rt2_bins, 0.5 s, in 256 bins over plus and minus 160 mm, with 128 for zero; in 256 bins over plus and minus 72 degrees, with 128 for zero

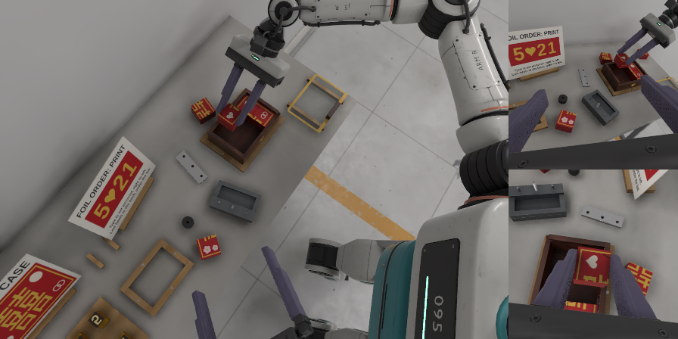R 520 -344 99, 25 59 -77, 92 -39 0, 45. L 428 17 260, 47 -75 -47, -65 -65 38, 128. Camera 445 26 859, -1 -31 -95, -97 -23 9

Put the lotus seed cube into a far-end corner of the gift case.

0 114 151 117 127 128 128 170 128 128 128 128 128 128 0
